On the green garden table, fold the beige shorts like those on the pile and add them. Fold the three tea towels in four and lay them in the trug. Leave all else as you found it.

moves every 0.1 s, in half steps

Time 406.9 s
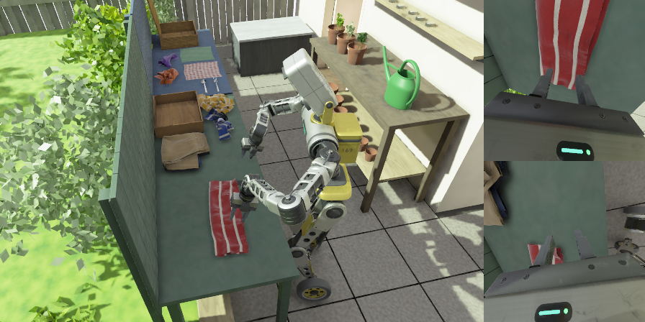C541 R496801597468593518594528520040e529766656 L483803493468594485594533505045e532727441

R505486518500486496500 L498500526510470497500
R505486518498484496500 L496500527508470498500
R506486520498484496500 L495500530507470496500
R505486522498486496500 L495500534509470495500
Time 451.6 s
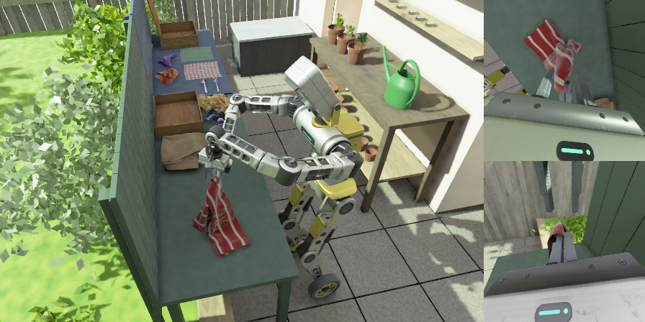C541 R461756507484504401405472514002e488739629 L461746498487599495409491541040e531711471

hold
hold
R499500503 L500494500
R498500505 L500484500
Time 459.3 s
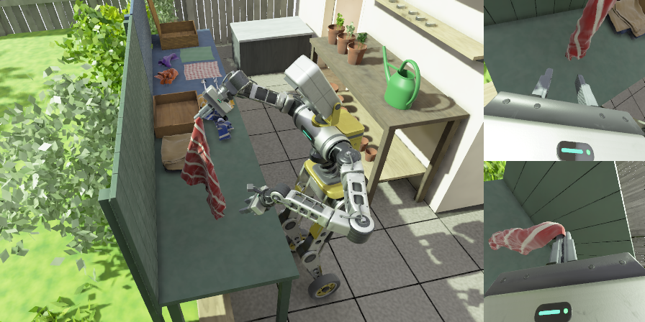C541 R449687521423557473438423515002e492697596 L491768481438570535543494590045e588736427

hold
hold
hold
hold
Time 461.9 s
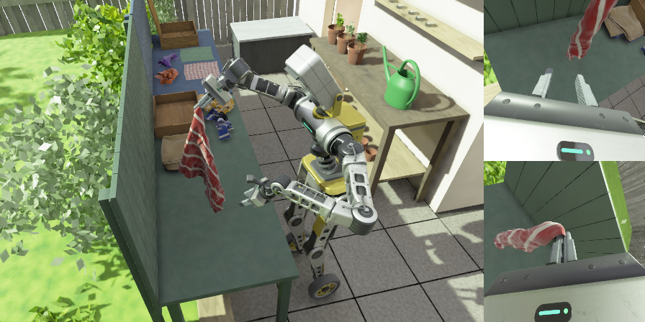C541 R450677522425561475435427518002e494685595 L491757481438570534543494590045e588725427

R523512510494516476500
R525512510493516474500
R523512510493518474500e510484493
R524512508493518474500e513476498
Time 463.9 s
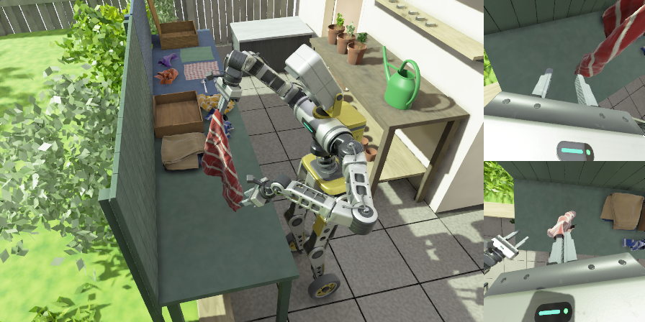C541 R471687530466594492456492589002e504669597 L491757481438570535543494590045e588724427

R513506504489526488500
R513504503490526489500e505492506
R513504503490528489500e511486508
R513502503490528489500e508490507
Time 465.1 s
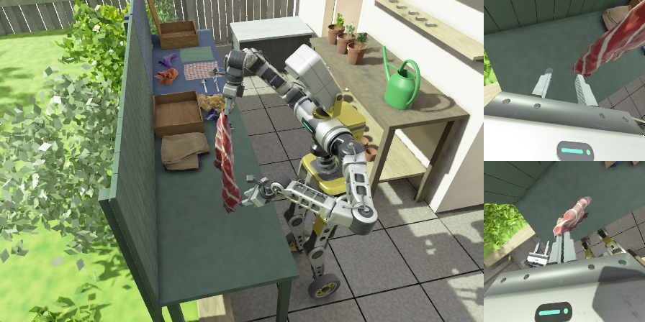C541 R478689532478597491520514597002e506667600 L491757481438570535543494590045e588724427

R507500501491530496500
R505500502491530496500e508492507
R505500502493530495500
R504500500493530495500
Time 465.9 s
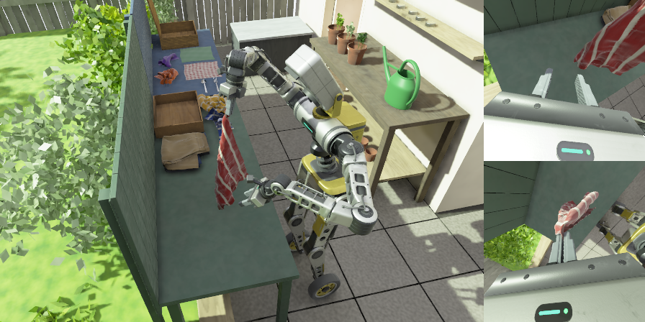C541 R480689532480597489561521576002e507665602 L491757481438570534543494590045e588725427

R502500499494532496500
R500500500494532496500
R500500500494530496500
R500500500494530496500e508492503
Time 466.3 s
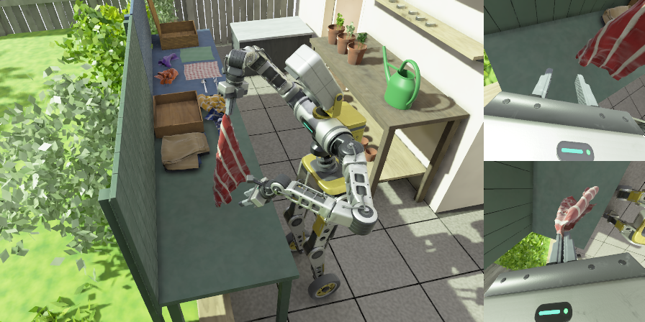C541 R480689532481598489578522559002e508665602 L491757481438570535543494590045e588725427

R500500500494532496500
R500500500494532496500
R500498500494530496500
R500500500494530496500
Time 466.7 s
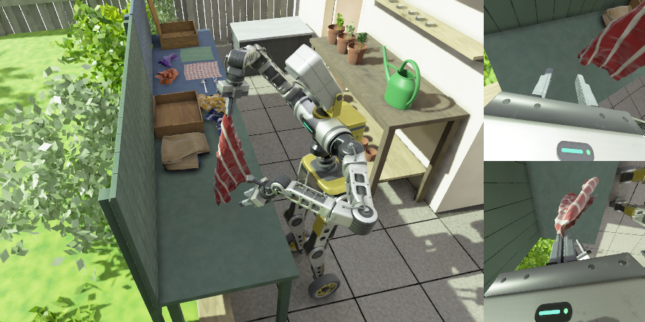C541 R480689532481598489590522538002e509664602 L491757481438570535543494590045e588724427

R500500500494530496500
R500500500494532496500
R500500500494530496500
R500500500495522498500
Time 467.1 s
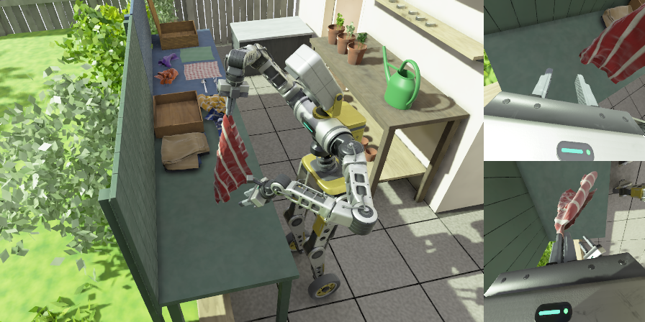C541 R480689532481598489597521516002e510663603 L491757481438570535543494590045e588724427

R500500500497514499500
hold
R500500500500502500500
hold
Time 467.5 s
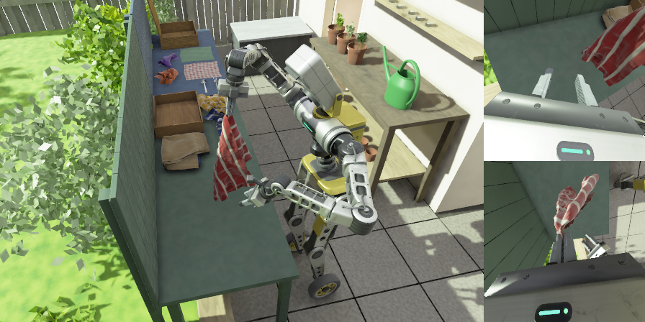C541 R480689532481597489597520509002e510663603 L491757481438570535543494590045e588724427

hold
R500498500
hold
hold
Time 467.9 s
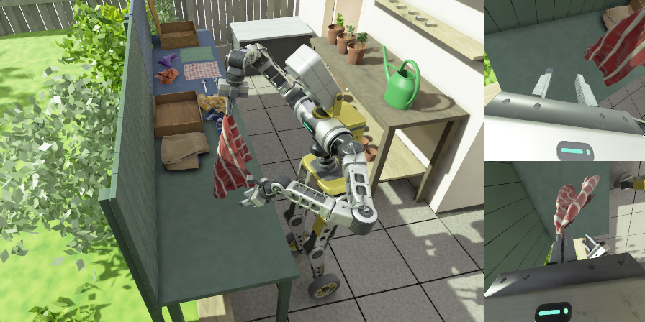C541 R480689532481597489597521509002e510663603 L491757481438570535543494590045e588724427

hold
hold
hold
hold
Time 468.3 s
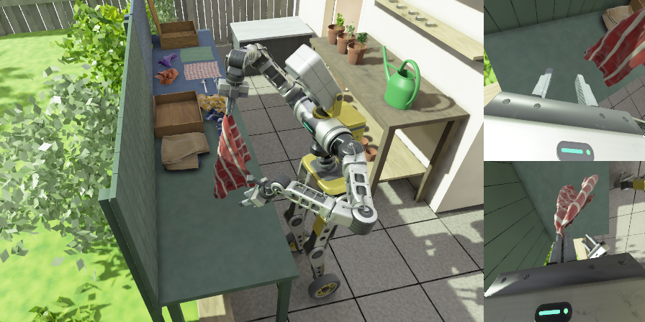C541 R480689532481597489597521509002e510663603 L491757481438570535543494590045e588724427

hold
hold
hold
hold
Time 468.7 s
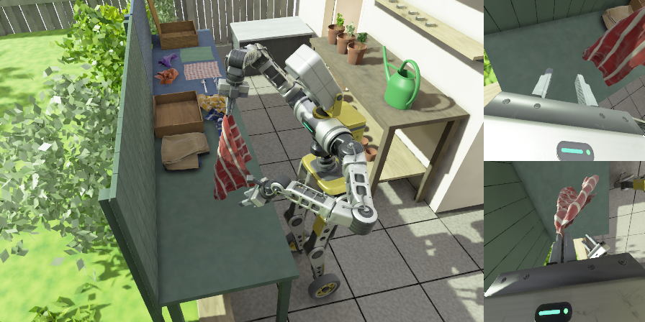C541 R480689532481597489597521509002e510663603 L491757481438570535543494590045e588724427

hold
hold
hold
hold
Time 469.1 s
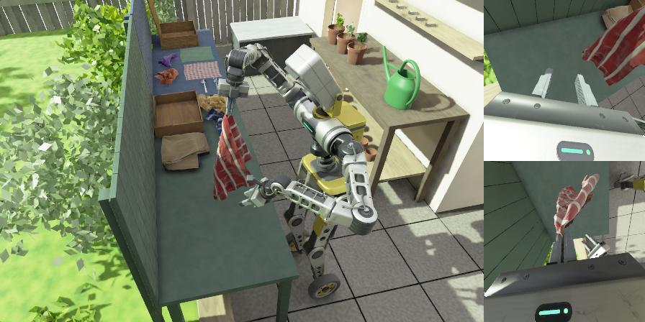C541 R480689532481597489597521509002e510663603 L491757481438570535543494590045e588724427

hold
hold
hold
hold
R496500497500502500500 L505506504499498503500
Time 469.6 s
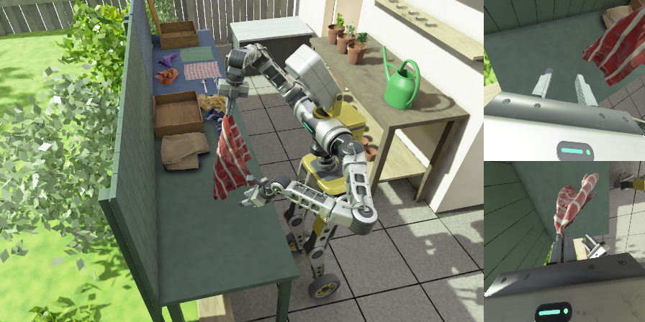C541 R480689532481597489597521509002e510663603 L491757481438570535543494590045e588724427

R493502495500504500500 L509510509500498504500
R487504493500506500500e503498489 L514518513502496508500
R483502493500506500500 L515522517503496510500
R484502490498506501500 L515524521503496510500
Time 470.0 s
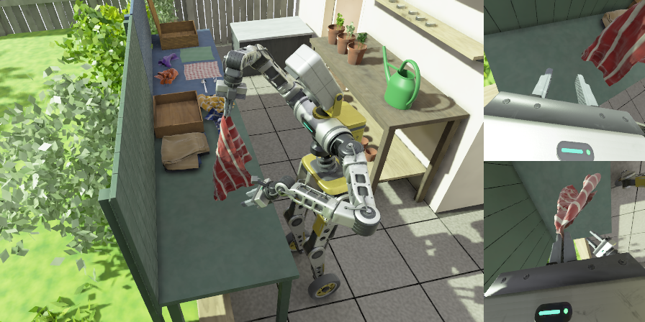C541 R477690531480597489598520506002e510663600 L494761484433567533541495591045e591726427

R483504489498506501500 L515522521503496510500
R481504489499506498500 L514524522501494511500
R482502491499506498500 L514524522501494511500
R482502491500508500500 L513524525503496510500
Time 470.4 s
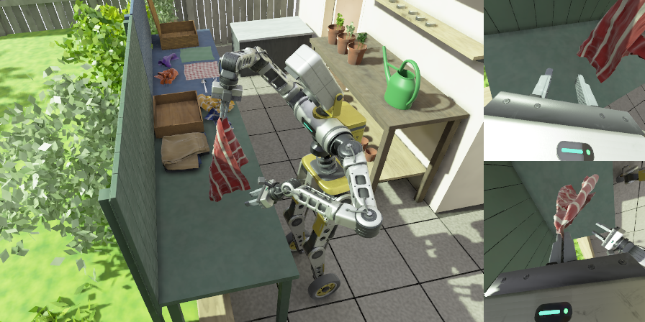C541 R473690529481598489598520502002e509664597 L497766489427561531538497593045e593729427

R484502490500508500500 L513524525503496510500
R484504490498506501500 L510524524501494511500
R484504490498506501500 L508524525502494513500
R482502491500508500500 L506524524502494513500
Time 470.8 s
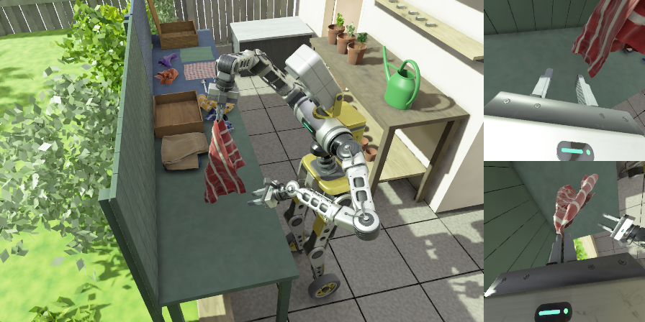C541 R470691527480597490598520497002e509665593 L499771494421554529534498594045e594735428

R484502490500508500500 L504524525502496513500
R484504490500508500500 L502524526501496511500
R482504491500508500500 L501524524501494511500
R484502490498508501500 L498524526502494513500
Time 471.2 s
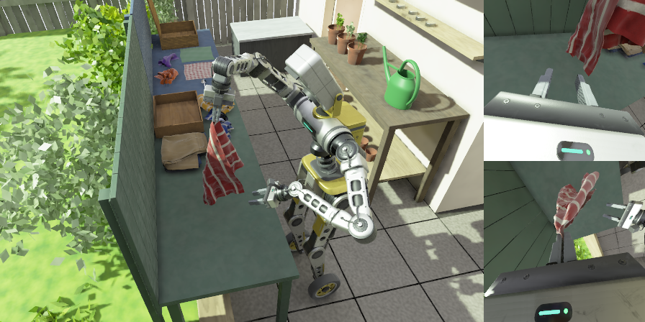C541 R466692525480597491598520491002e508667588 L500776500416547527531500595045e592743430

R484502490498506501500 L497524524503494514500
R485502492499506498500 L495522525504492512500
R485504492499506498500 L496522527504492512500
R485504492500506500500 L494522528502492513500
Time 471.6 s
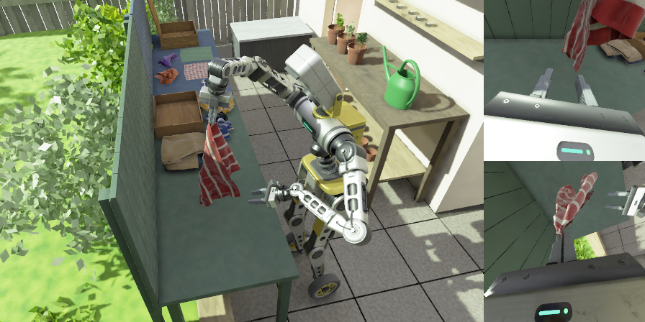C541 R463692523480598491597519486002e508669584 L499781505411539524526500597045e591754435

R487502493500506500500 L493522526502494513500
R487502493498506501500 L491520527504494512500
R487502493498506501500 L491520527503494510500
R491502496500506500500 L494516523502494508500e493534526
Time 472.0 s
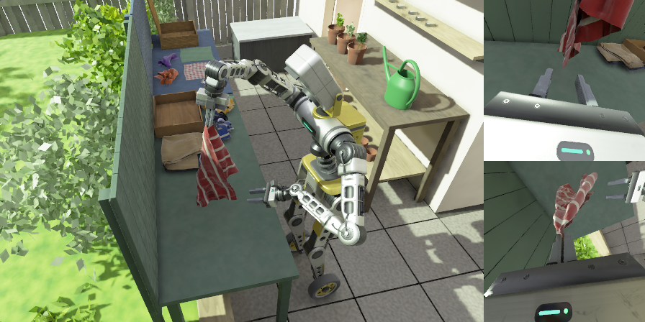C541 R460693521479597491597519482002e508671580 L497786511407530520521500598045e591765442

R494502496 L495512516501496506500
hold
L499502503
hold
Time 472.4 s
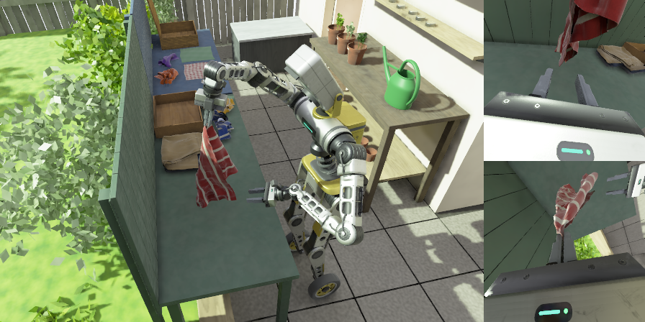C541 R459693521479597492596519481002e508672578 L496788513406528518519500598045e590768445

hold
hold
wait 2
L492504502501496502500
L482508505500494504500
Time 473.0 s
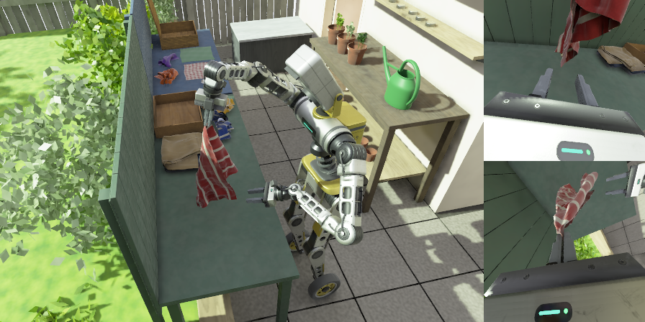C541 R459693521479597492596519481002e508672578 L495788514405527517517500599045e589769445

L472514507500492504500
L464516509500490504500
L460516509501490506500
L458514506503490505500
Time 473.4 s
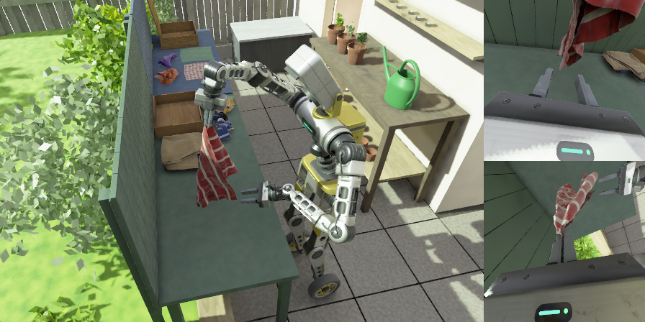C541 R459693521479597492596519481002e508672578 L487792516403523510510500599045e585775452

L457512504
L459510503500498500500e468504516
L465508502e471498510
L477506503e481500507
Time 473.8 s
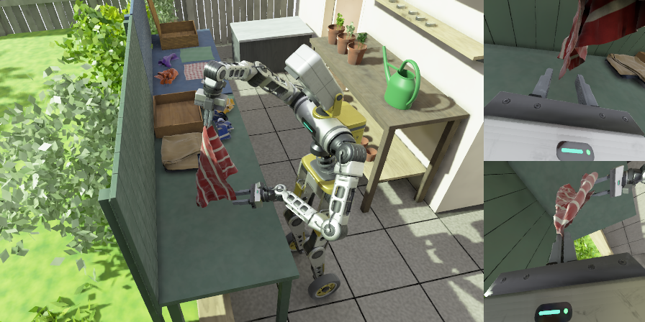C541 R459693521479597492596519481002e508671578 L479794516403522508508500600045e579777456

L487502502e491500505
Le496500502
hold
L502500499500500500485
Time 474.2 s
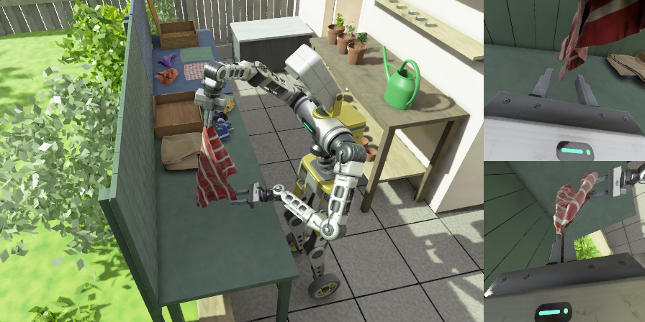C541 R459693521479597492596519481002e508671578 L478794516403522508509500600045e578777457

hold
hold
hold
L500500500500500500485
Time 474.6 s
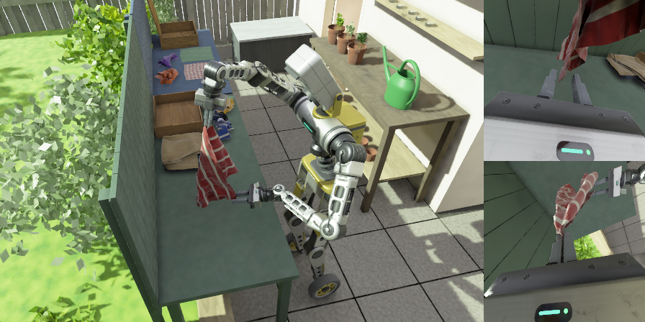C541 R459693521479597492596519481002e508671578 L478794516403522508509500600016e578777457

hold
L500500500500500500485
hold
hold
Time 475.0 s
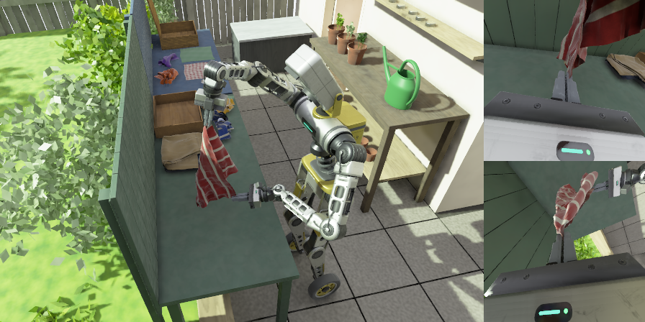C541 R459693521479597492596519481002e508671578 L478794516403522508509500600002e578777457

hold
hold
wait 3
R500500500501494502500 L501500497499500498500
R501500502503488501500 L502498495
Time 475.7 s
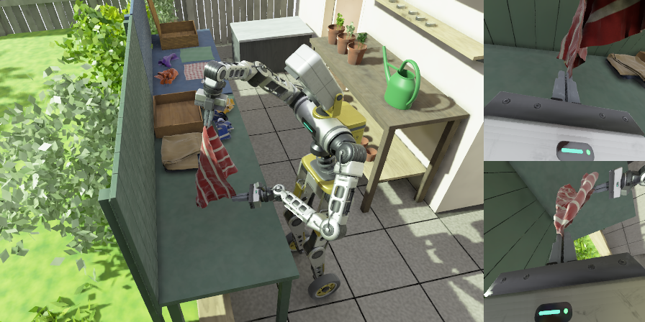C541 R459693521479597492597520484002e508671578 L478794516403523508509500600002e578777457

R502500504505480502500 L503496492496502497500
R504502503506472504500 L504492491495504496500
R504502503506468504500 L503492489495504496500
R505500504506468504500e501492511 L504494487495502496500
